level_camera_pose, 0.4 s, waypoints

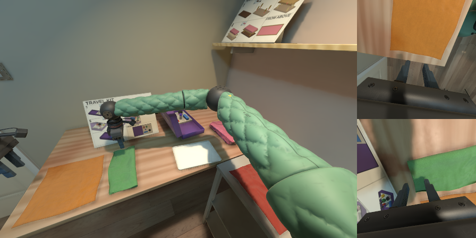R -312 474 487, 0 100 0, 35 0 -94, 40. L -594 390 266, 0 100 1, 32 0 -95, 33. Base. Camera 541, 0 54 84, 100 -1 0
R422619372500600500535500406040 L352597317500600501532500405033 B500500500

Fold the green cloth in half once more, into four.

R420632371500600500536500407040
